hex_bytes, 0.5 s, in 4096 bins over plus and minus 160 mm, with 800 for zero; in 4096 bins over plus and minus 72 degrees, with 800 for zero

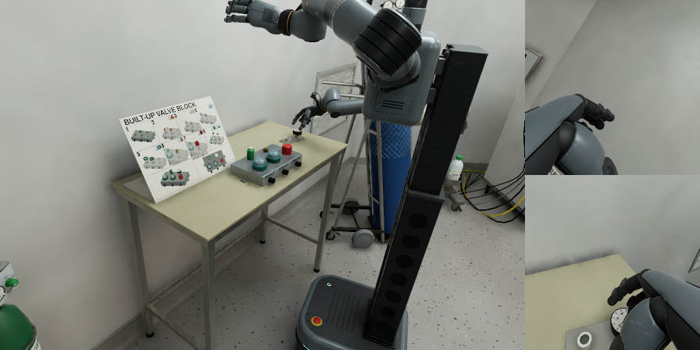R 207 558 1600, -53 83 -18, -20 8 98, 46, tips 16 4 123, 27 88 125, 6 43 75, -13 41 66. L -38 53 1099, -43 21 88, 88 33 35, 96, tips 17 13 122, 29 -106 123, 6 -107 125, -18 -107 121. Base. Camera 1493, 2 47 88, 100 -5 0

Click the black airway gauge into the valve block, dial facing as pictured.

6579BF85C7F082582186C800800800800800800800800800800800800800800800800800800000800800800800800800800800800800800800800800800
